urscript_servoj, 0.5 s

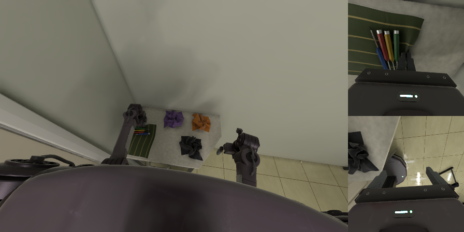R joints -19 -3 10 113 3 -94 -13, 346 -277 905, 0 0 -100, 0 -100 0, 110. L joints 11 3 10 68 -7 -79 87, 500 305 819, 2 0 -100, 100 1 2, 3. Torso joints 900. Base. Head 9 57. Camera 124 11 1597, 53 8 -84, 15 -99 0
servoj([-0.3394, -0.0575, 0.1671, 1.9794, 0.0443, -1.6348, -0.2207]) # right
rq_move(0) # right
servoj([0.1968, 0.0601, 0.1771, 1.1935, -0.1198, -1.3774, 1.5176]) # left
rq_move(249) # left
set_torso([0.900])
set_base([0.000, 0.000, 0.0000])
set_head([0.1525, 0.9982])

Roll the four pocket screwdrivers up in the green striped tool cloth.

servoj([0.0664, 0.0192, 0.2277, 1.3937, -0.1439, -1.3279, 1.4988]) # left
rq_move(243) # left
set_base([0.000, 0.000, -0.0002])
